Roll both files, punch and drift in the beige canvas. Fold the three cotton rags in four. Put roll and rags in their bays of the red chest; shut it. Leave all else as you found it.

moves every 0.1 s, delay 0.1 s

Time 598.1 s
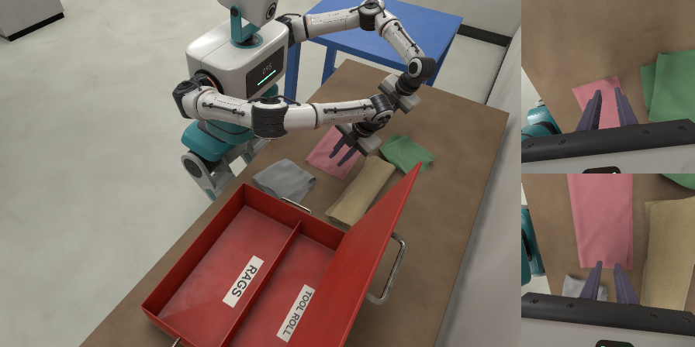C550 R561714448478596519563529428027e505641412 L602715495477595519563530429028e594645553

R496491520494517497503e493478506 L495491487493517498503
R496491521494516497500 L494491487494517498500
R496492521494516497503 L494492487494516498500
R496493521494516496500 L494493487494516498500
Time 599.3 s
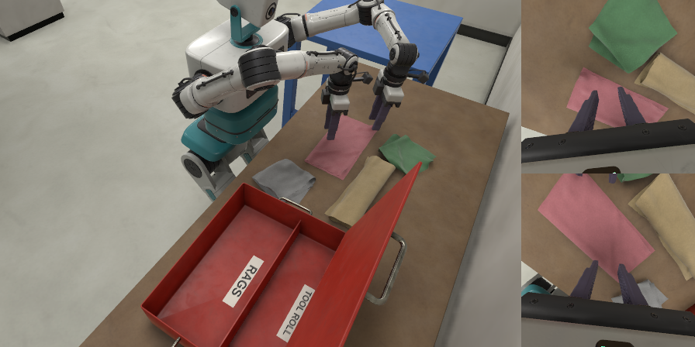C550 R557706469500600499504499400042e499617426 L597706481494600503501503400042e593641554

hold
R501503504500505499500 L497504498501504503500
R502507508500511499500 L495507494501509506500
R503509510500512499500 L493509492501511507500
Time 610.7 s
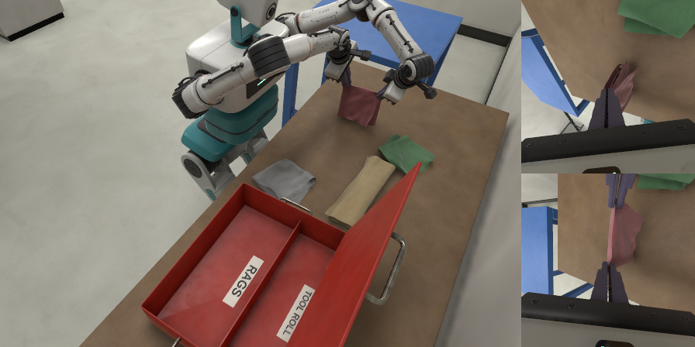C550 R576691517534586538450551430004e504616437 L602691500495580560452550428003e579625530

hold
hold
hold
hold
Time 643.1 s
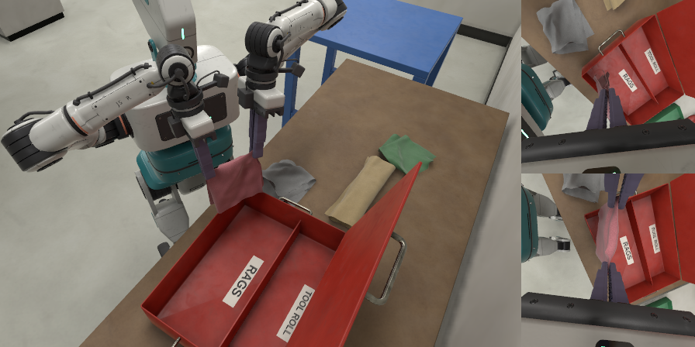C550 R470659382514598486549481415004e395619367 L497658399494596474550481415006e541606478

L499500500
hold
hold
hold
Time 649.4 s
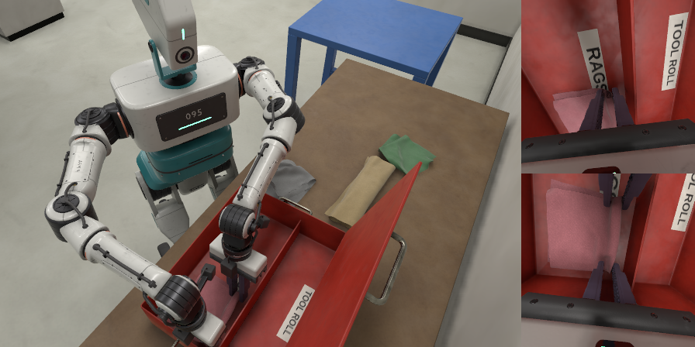C550 R470723310510600500585492447019e402658353 L486723337498598481584492447020e514646420

R501485499501500500503 L502484499
R501482499501500501500 L502482499
R501480500500500501505 L501480500500500500504
R500475501 L499474500
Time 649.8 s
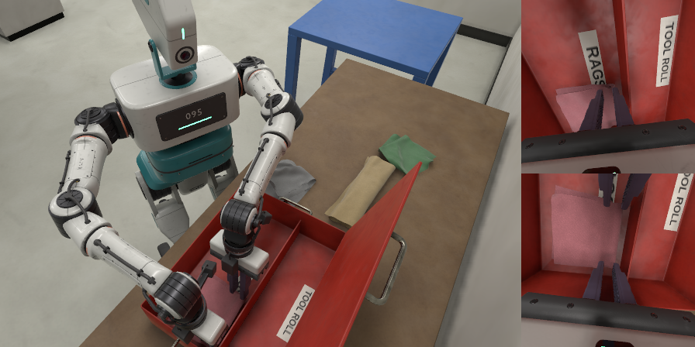C550 R471717310509600501585493447019e405655354 L487717337497598482585493447020e513644420

R498471500499500499507 L498469501499500499507
R497467501499500498500e493482503 L496465502499500498500
R495465503499500498503 L496463503499500498503
R494468503499500498500 L495468503499500498500e491483505
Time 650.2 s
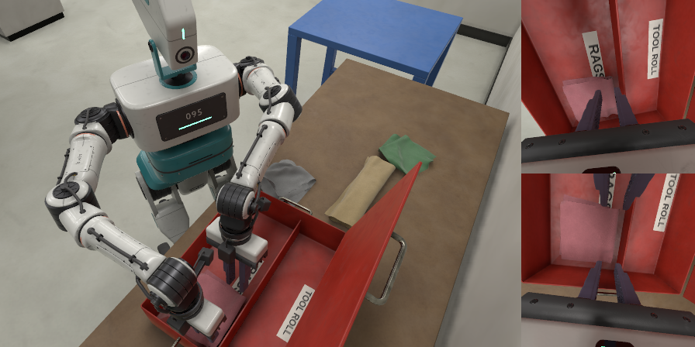C550 R470704310510599500585491447027e404649355 L486703337498598481584491447027e511638422

R495474504499500498500 L495478503499501498500e492486504
R494480505500502498500 L496488504500507498500
R494486507502504498500 L497495505501514498500
R493489509502504497500 L498498507501517498500
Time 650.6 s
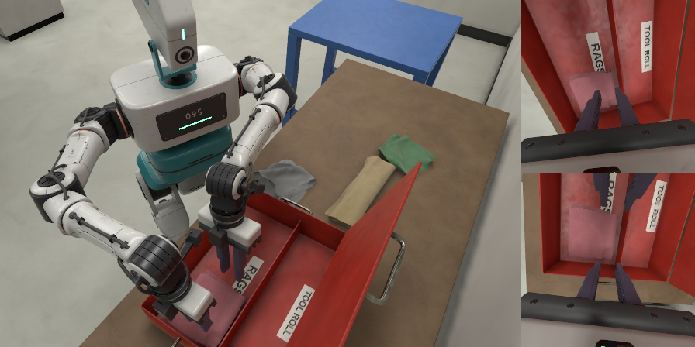C550 R468692312513599498584488447030e400643355 L484693339500598479581488443030e508632424

R492489511502504497500 L498499508501518498500
R491489514502504498500 L500498509501518498500
R491490516502504498503 L501499511502518499500
R491491517502504498500 L502499513502518499500e511495506
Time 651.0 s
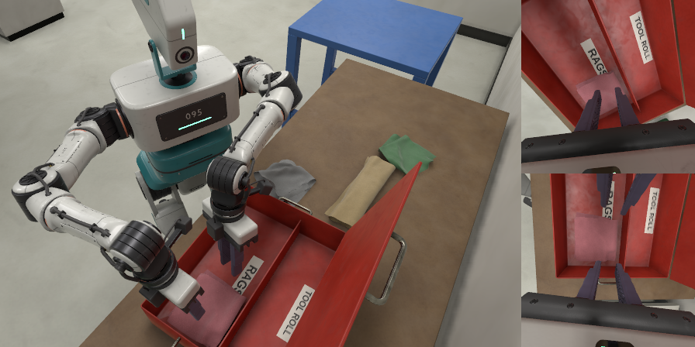C550 R464687317517598500579486441030e392642355 L483692342498598481563486423030e512632425

R490491517503504497500 L503498513501518498500
R489491519503504497500 L504498514501517498500
R489491520502504498500e479496503 L504499515502517498500
R489492522502503498500e479496504 L505499516502518498500
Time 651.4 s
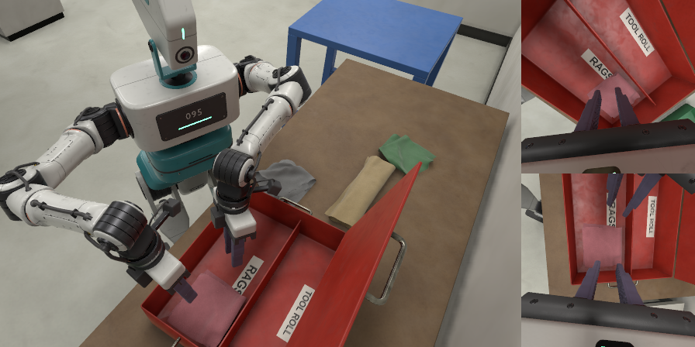C550 R460683325522598501575484435033e382642355 L485691348496599484539487409030e517630428

R489493523502503498500e479499504 L506499517501518498500
R488493523503504498500 L506499517501517498500
R488493523503504498500 L506499517502517498500
R488493524503504498503 L506499517502518498500
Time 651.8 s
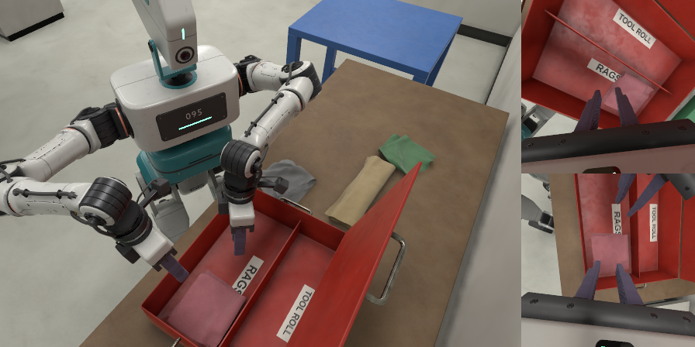C550 R456680333525597502571483432033e372641357 L487691354495599486516487402030e524629431

R488494524502504498500 L507499518502518499500
R488494524502504497500 L507499518502517499500e513497510
R489495524503504497500 L508500518501517498500
R489495523503503498500 L507500517501518498500
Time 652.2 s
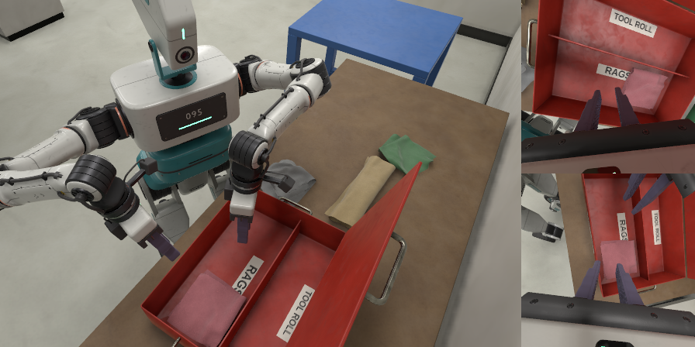C550 R450677345529596503565483426033e363642360 L490690363494599491485490402030e530628435

R489495523502503498500 L508500517502518498500
R489495522502504498500e483500508 L508499516502517498500
R489495521503504498500e484500508 L507499516502517498500
R490495520502504498500e486502507 L507500516501517498500
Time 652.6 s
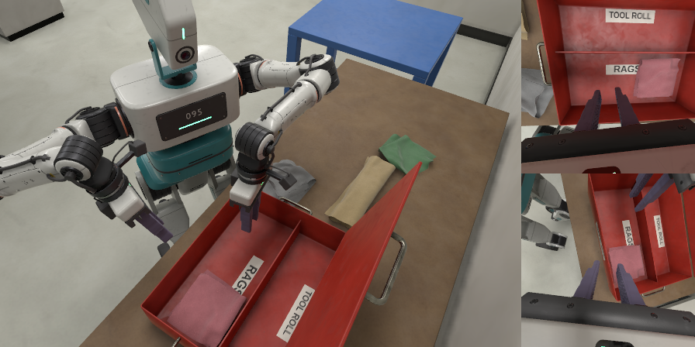C550 R445674355533594504559482422036e355643363 L494690371495600494458492409030e536629439

R491496520502504498503e487503507 L506500515501518498500
R492496519502504498500e487502507 L506499514502518498500
R492497517503504498500 L506499512502517498500
R493497515503503497500 L505500511502517499500
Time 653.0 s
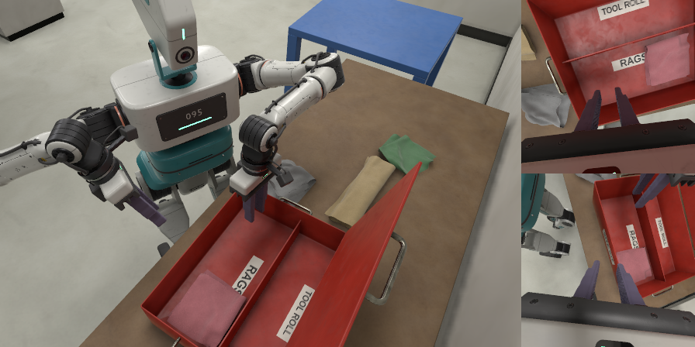C550 R441672364537593504553482417036e349644366 L496690377497600497435495424030e540629442

R493497513502503497500 L505500510501518499503e504500504
R494496511502504498500 L504500509501518498500
R496497510502504498500 L503500508501516498500
R498499505 L502500504501510499500
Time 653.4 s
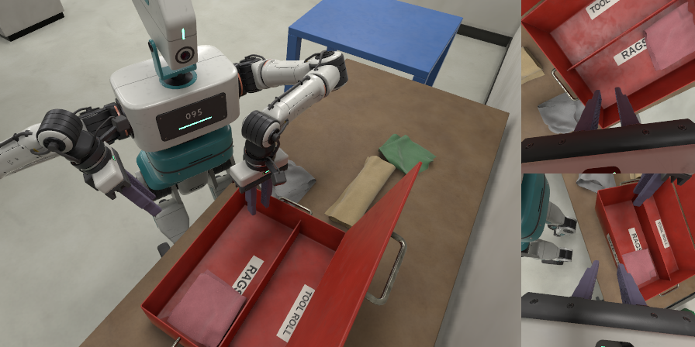C550 R438671370541591505549483414039e344646369 L498690381499600499419498442030e542630444

hold
hold
hold
hold
hold
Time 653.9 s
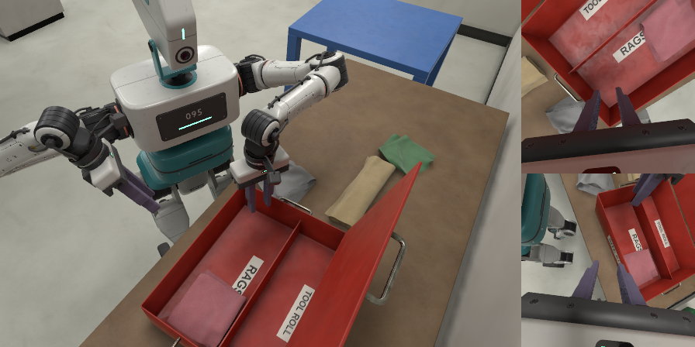C550 R437671372542591505546483413039e343646370 L499690383500600500412500452033e542630444

B500500504
B500500515
B500500530
L501500501 B500500545
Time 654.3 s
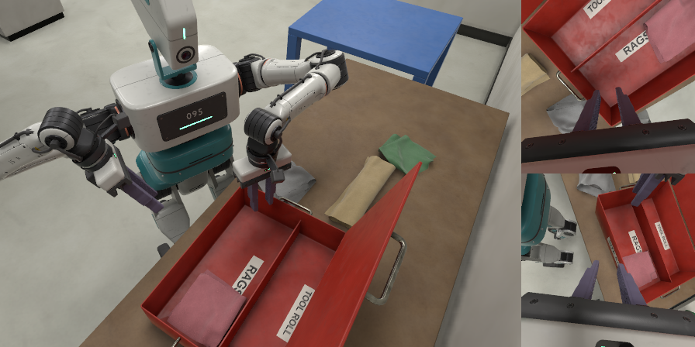C550 R440671372542591506549483414039e345646368 L502690385500600500414500449033e543630446

R501500501 B500500557
R501500501 B500500565
L501500500 B500500568
R501499500 B500500567
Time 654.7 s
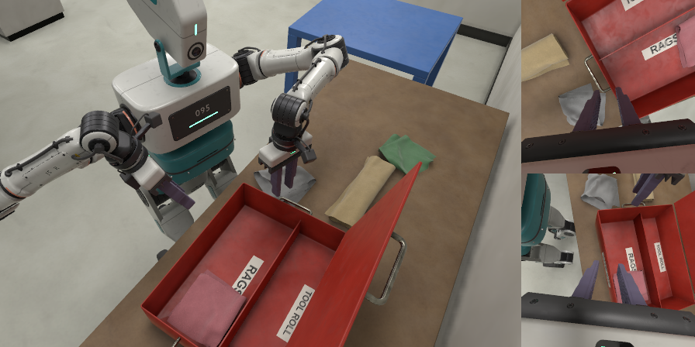C550 R456671374540591513561483423039e364646354 L514690397500600500423500437033e546630465

B500500561
R500500500 B500500552
L499500500 B500500540
R499500499 B500500525
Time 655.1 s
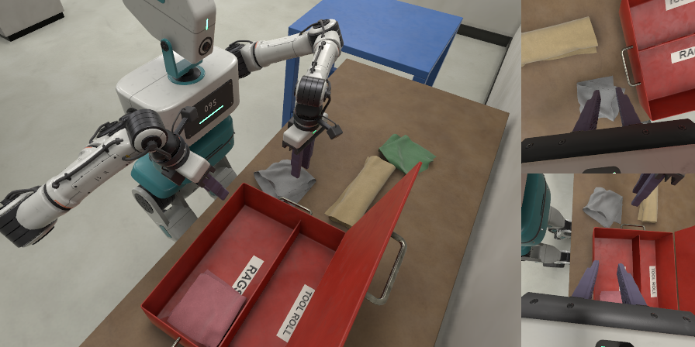C550 R475671381537591521576484437039e387646343 L528690415500600499437499422033e545630486

L499500499
R498500499
hold
hold
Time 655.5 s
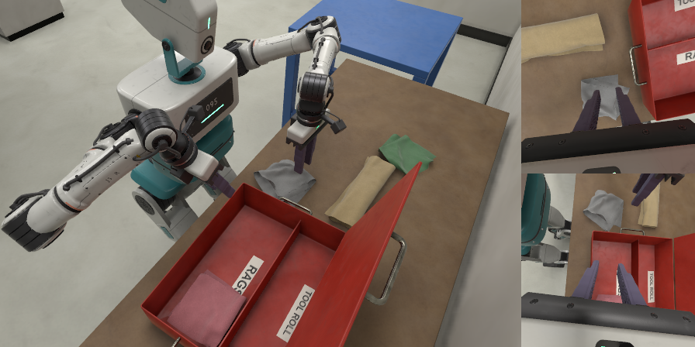C550 R477671381536591522578483439039e393646341 L529690417500600500439500420033e544630491

hold
L500513499
L499527498
L499536497
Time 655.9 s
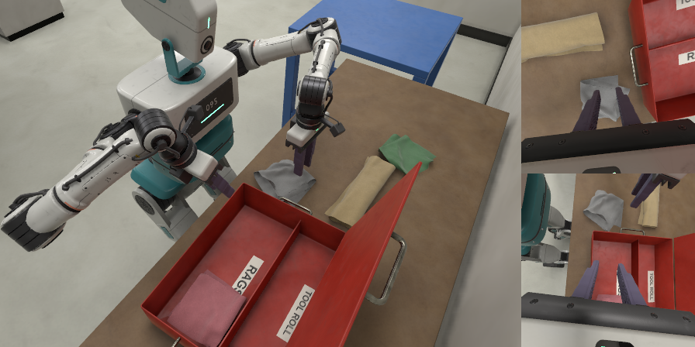C550 R477671381536591522578483439039e392646341 L529694417500600500439500420033e544631490

L499539497500501500500e505515496
L499540497e504514495
L499539497
L499535497
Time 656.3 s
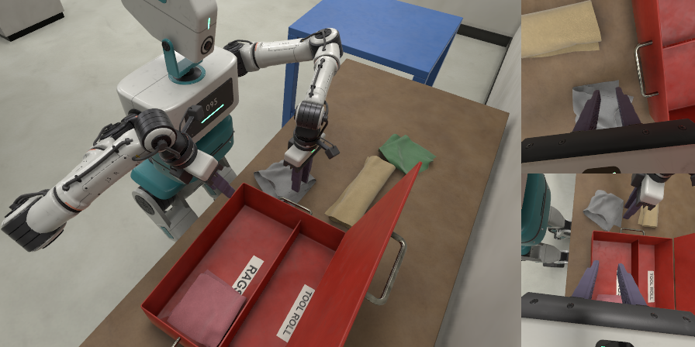C550 R477670381536591522578483439039e392646341 L529711415500600500439500421033e547638488

L499530498
L500523499
L500518500
L500514500e500503498
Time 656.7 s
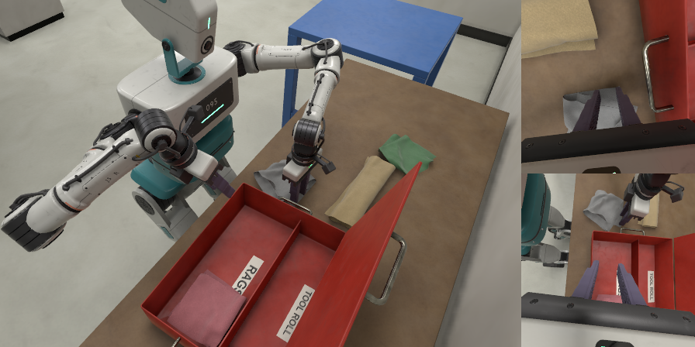C550 R477671381536591522578483439039e392646341 L529723415500600500439500421033e548645487

L500510500
L500506500
L500504500
L500503500500500500497
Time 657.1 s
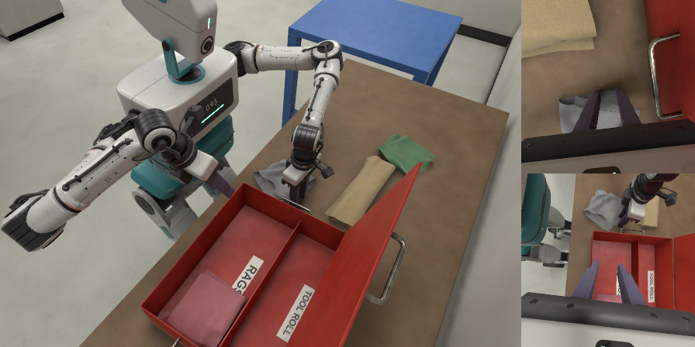C550 R477670382536591522578483439039e392646341 L529727415500600500439500421033e549647486

L500503500500500500493
hold
hold
L500503500500500500504
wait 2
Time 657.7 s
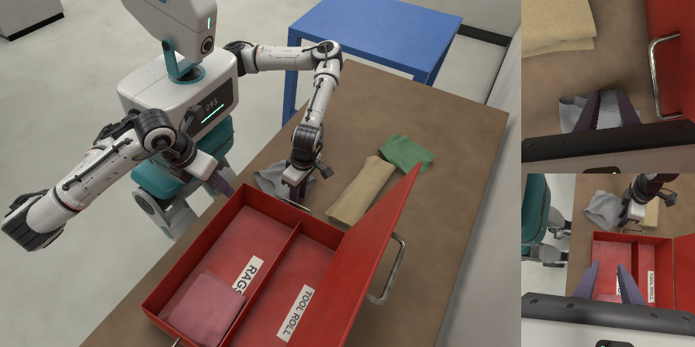C550 R477671382536591522578483439039e392646341 L529727415500600500439501421033e548647486

hold
hold
L500502500499500501494
hold
hold
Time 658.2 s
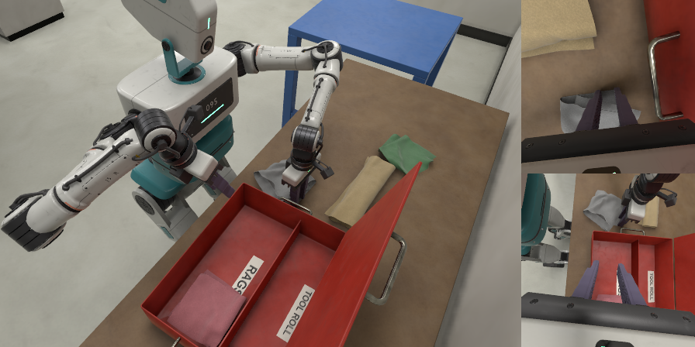C550 R477671382536591522578483439039e392646341 L529727415500600500439500421027e549647486

hold
L499503500500500500495
hold
hold
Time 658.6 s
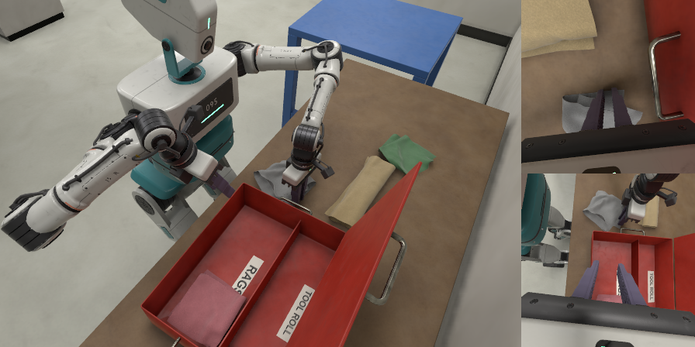C550 R477671382536591522578483439039e392646341 L529727415500600500439500421016e549647486

L500503500500500500495
hold
hold
L500502500499500501494
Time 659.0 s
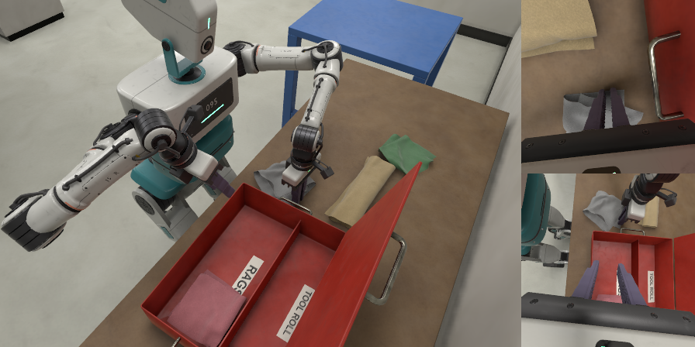C550 R477671382536591522578483439039e392646341 L529727415501600501439501421011e548647486

L500502499499500501494
L499502499500500500495
hold
hold
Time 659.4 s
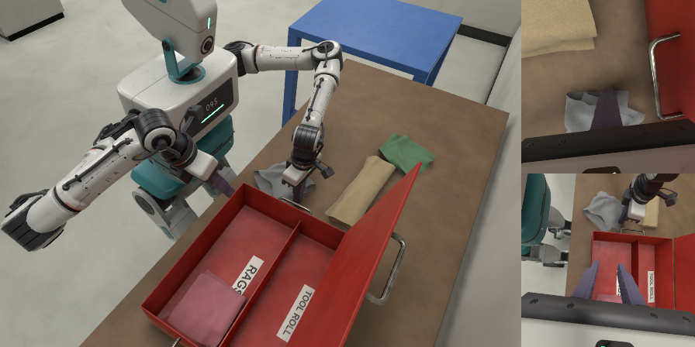C550 R477671382536591522578483439039e392646341 L529727415500600500439500421000e549647486

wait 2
L500501500
L500500501
L502495502
L504489503
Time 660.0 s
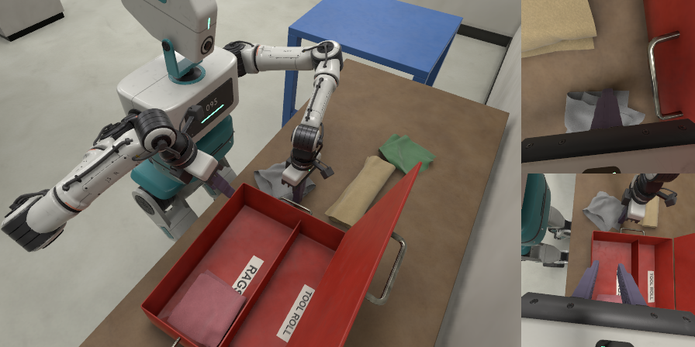C550 R477671381536591522578483439039e392646341 L529727415500600500439500421000e549647486

L505484504
L505482504
L506481504
L506482505
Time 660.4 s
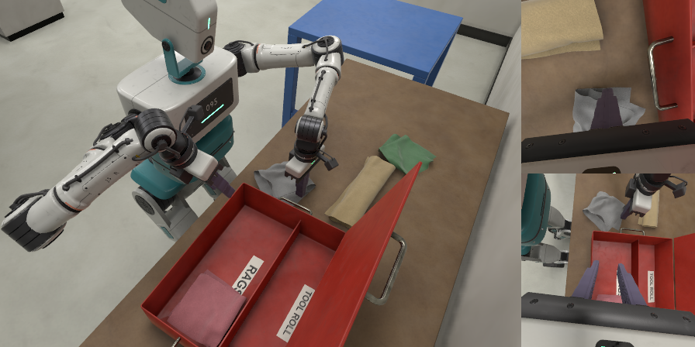C550 R477671381536591522578483439039e392646341 L531720417500600500439500421000e549644489

L505485504
L504489503
L502494501e499494502
hold
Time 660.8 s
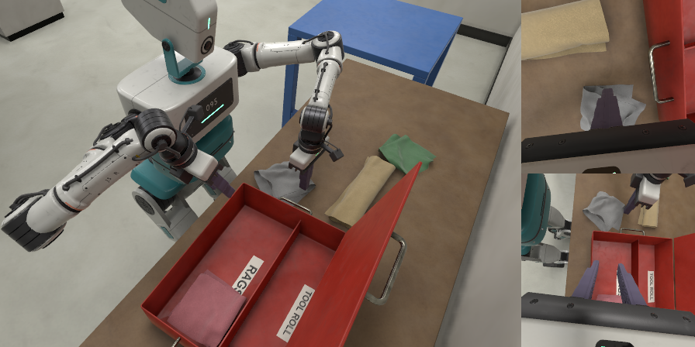C550 R477671382536591522578483439039e392646341 L533714418500600500439500421000e549642491

L500500500
hold
L499501500500500500517
L496505497
L493509494500500500535
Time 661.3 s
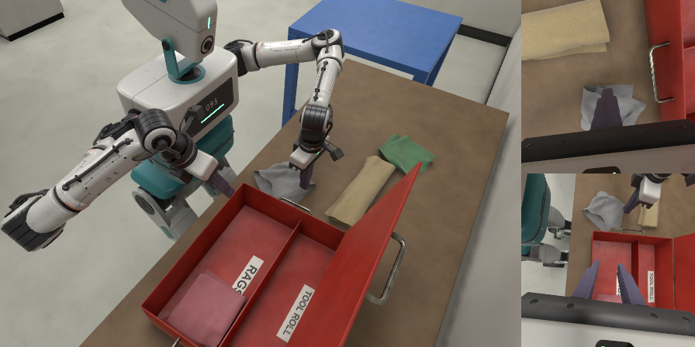C550 R477671381536591522578483439039e392646341 L533714418500600500439500421000e549641491

L491512492
L491514492500500500540
L492515493500500500529
L494514495
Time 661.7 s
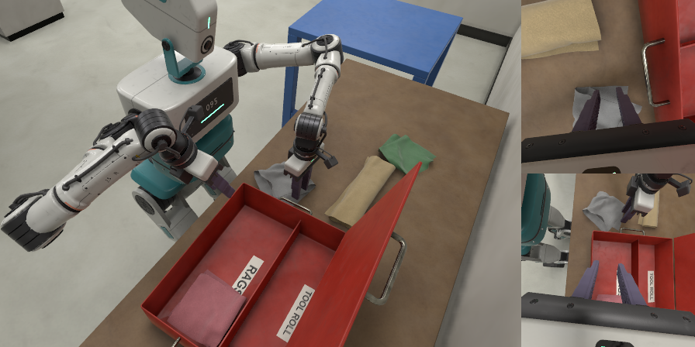C550 R477671381536591522578483439039e392646341 L529719415500600501439501421042e548643487

L497514497
L499514499
L500512500
L500509501e500501500
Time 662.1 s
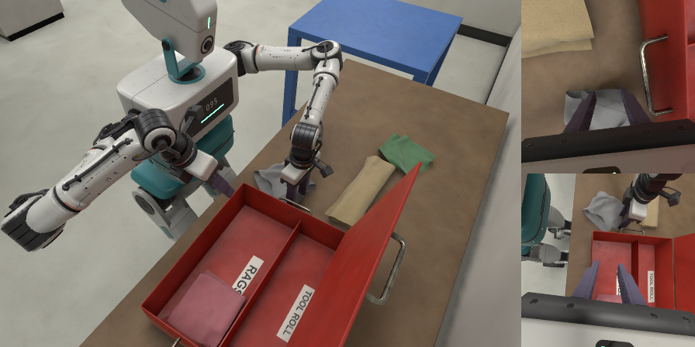C550 R477671381536591522578483439039e392646341 L528724414500600501439501421052e548646485

L500506501
L500504500
hold
hold
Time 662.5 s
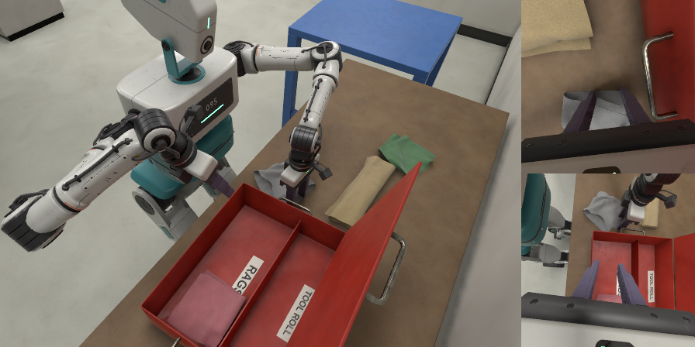C550 R477670382536591522578483439039e392646341 L528727414501600500439501421052e548646484

L500504500499500501492
hold
hold
hold
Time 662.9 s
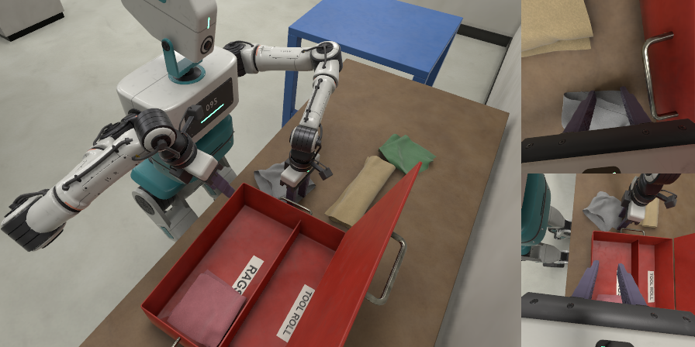C550 R477671382536591522578483439039e392646341 L528727414500600500439500421052e548647485

hold
hold
L500504500500500500491
hold
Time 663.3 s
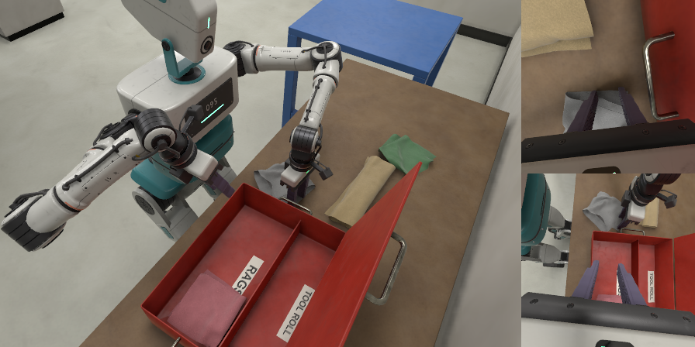C550 R477671382536591522578483439039e392646341 L528727414501600501439501421036e548647485

hold
L499503499499501501500
L499503499499501501492
L499504500499500501500
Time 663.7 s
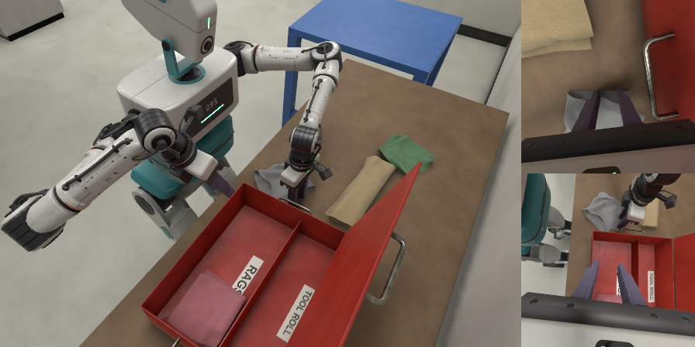C550 R477671382536591522578483439039e392646341 L528727414501600501438501421036e548646484

hold
hold
L499504500500500501493
hold
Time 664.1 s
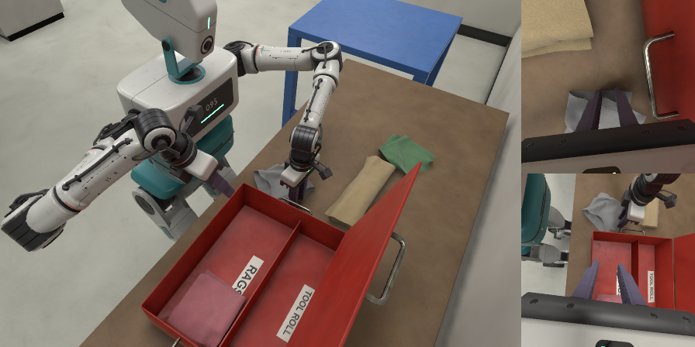C550 R477670382536591522578483439039e392646341 L528727414501600501438501421021e548647485

hold
hold
L499504499499500500492
hold
hold
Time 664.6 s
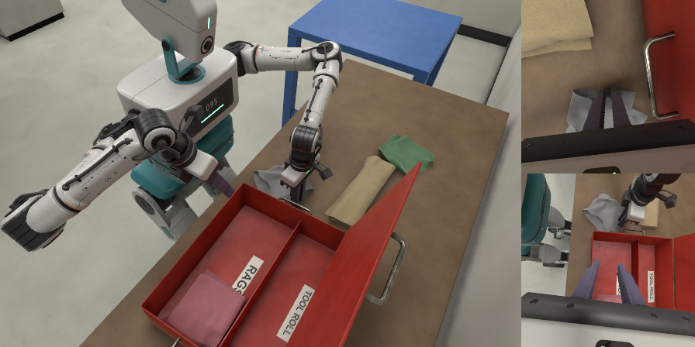C550 R477670382536591522578483439039e392646341 L528727414501600500438501421013e548647484

hold
L499504500500500501493
L499504500500500501493
L500504500499500501495
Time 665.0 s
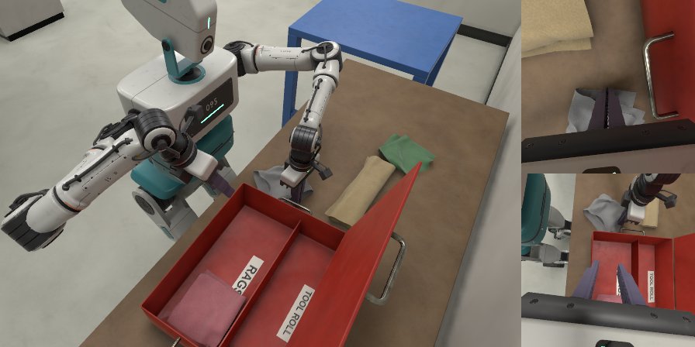C550 R477671382536591522578483439039e392646341 L528727414501600501439501421003e548647484

hold
L500504500500500500500
hold
hold
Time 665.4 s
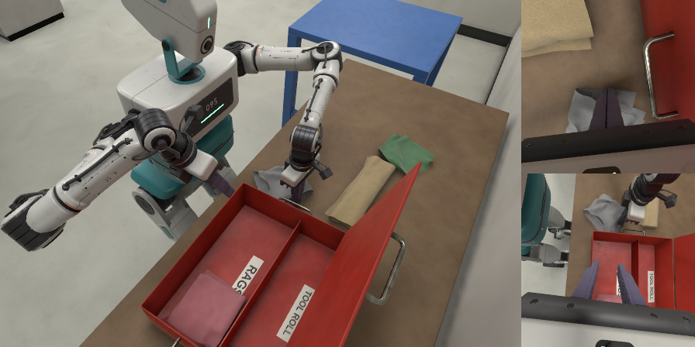C550 R477670382536591522578483439039e392646341 L528727414500600500439500421001e548647485

L500503500
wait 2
L500502500
hold
L501499501
L503493502
L505487503
L505482504
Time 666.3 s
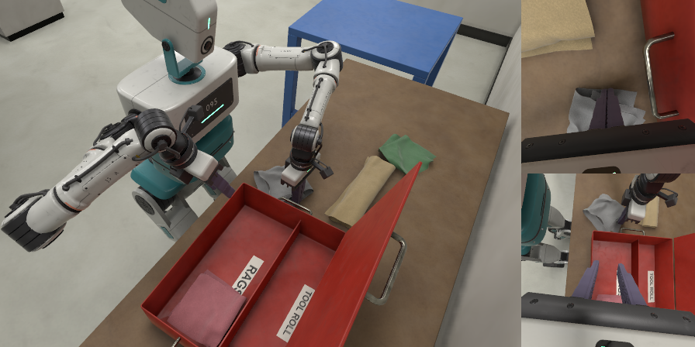C550 R477671381536591522578483439039e392646341 L528726414500600500439500421001e548646485

L505481505
L506482505
L506483504e499490506
L505486503
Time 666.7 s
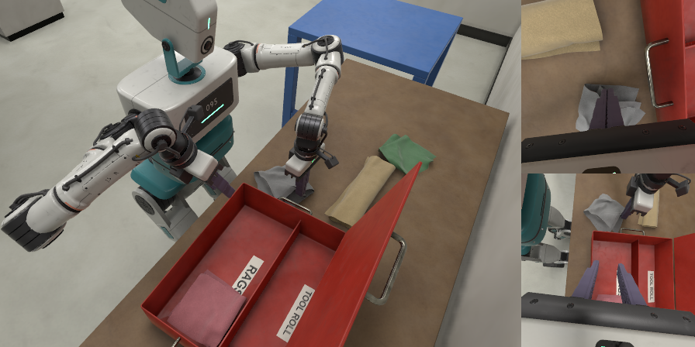C550 R477670381536591522578483439039e392646341 L531718416500600500439500421001e549643489

L503491503
hold
hold
hold
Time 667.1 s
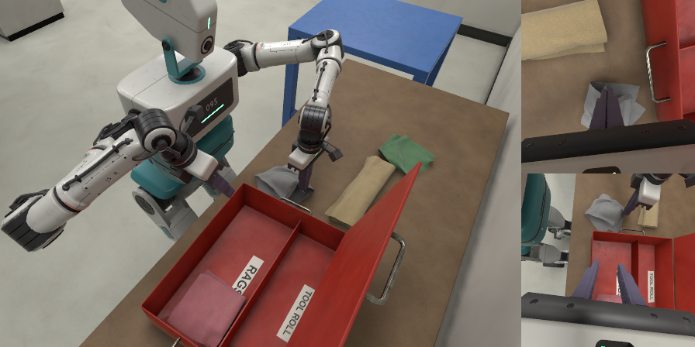C550 R477671382536591522578483439039e392646341 L532713417500600500439500421001e548641490

hold
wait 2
R502501501500500500503 L500500501
R511504507498500503500 L500497505499498501500
R521507514496500506505 L500493511498496502500
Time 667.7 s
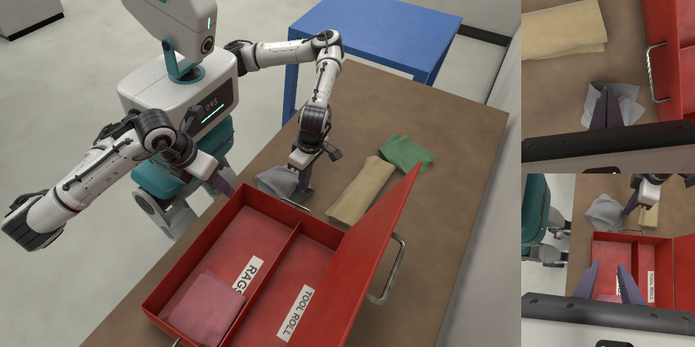C550 R478671382536591522578483439039e393646341 L532713418500600500439500421001e548641491

R530509520495501506500 L500491515498495503500
R534511523496501506503 L499490517498495503500
R536512524496501506500e552478510 L498490518498495503500
R538512524496501506500e552479515 L499490519498495503500
